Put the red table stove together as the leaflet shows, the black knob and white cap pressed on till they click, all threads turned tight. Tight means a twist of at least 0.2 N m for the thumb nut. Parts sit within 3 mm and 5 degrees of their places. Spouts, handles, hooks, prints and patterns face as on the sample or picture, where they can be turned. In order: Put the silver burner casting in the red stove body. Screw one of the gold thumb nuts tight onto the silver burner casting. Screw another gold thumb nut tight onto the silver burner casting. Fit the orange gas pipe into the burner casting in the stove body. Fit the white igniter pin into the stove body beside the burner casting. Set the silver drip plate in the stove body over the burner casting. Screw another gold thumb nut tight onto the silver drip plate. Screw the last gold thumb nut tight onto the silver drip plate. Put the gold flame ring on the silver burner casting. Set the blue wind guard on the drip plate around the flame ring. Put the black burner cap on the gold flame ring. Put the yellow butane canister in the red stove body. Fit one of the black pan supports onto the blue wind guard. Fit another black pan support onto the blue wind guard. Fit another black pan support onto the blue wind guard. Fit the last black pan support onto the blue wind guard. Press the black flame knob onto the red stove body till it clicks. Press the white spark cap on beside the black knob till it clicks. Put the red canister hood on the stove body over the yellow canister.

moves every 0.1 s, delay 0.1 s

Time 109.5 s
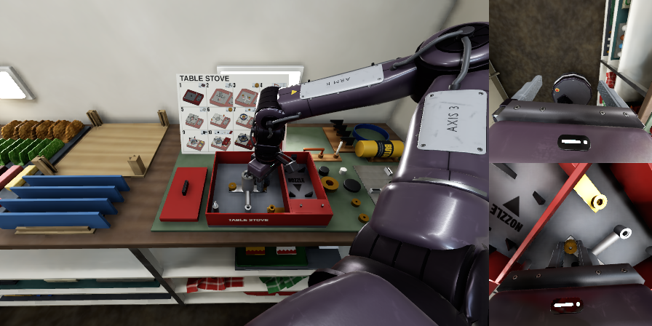C543 R515627354500600500428500430024e576525324 L365598223500600500516500599110e406507163 E464543

R501499499500478500500
R500499500500457500500
R500500499500448500500
R500500500500446500500
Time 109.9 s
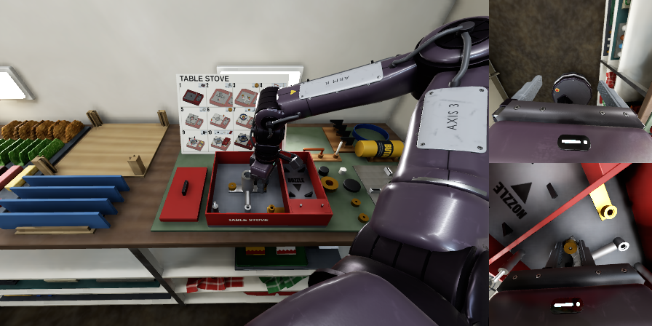C543 R515627354500600500463500407031e575524324 L365598223500600500516500599110e406507163 E464543

R501499500500446500500
R501499499501446500500
R501499499501446500500
R501499499500450500489
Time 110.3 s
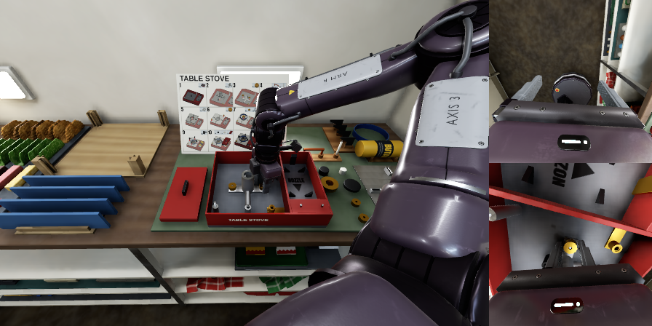C543 R515627354500600500543501410031e573519323 L365598223500600500516500599110e406507163 E464543

R500499499500468500500
R500500500500492500500
R501500500500521500500
R501500499500543500500
